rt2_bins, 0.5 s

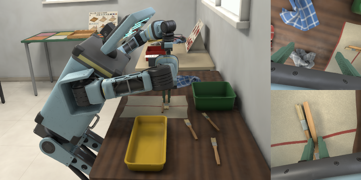R 428 62 34, -1 1 -100, 100 1 -1, 13. L 440 334 180, 0 0 -100, 0 -100 0, 110. Base. Camera 466 -1376 645, -13 93 -35, 99 12 -6

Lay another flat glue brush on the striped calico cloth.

0 128 128 123 127 127 128 235 128 128 128 128 128 128 0 128 128 128
